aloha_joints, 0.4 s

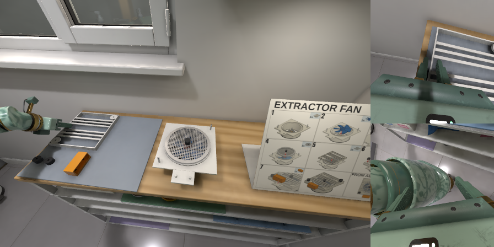R joints -46 17 6 120 -143 63 -70, 140 -221 609, 19 52 -83, 61 -73 -31, 110. L joints 72 80 -80 70 -85 35 -28, 566 625 832, 65 1 -76, 1 -100 -1, 21. Torso joints 247. Base. Head 7 44. Camera 187 11 1285, 71 9 -70, 13 -99 0
[1.257, 1.389, -1.395, 1.217, -1.479, 0.615, -0.490, 0.19, -0.802, 0.298, 0.104, 2.086, -2.488, 1.098, -1.213, 1.00, 0.247, 0.000, 0.000, 0.000, 0.129, 0.770]

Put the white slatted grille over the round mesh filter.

[1.253, 1.380, -1.395, 1.204, -1.475, 0.612, -0.496, 0.00, -0.802, 0.298, 0.104, 2.086, -2.488, 1.098, -1.214, 1.00, 0.247, 0.000, 0.000, 0.000, 0.128, 0.771]
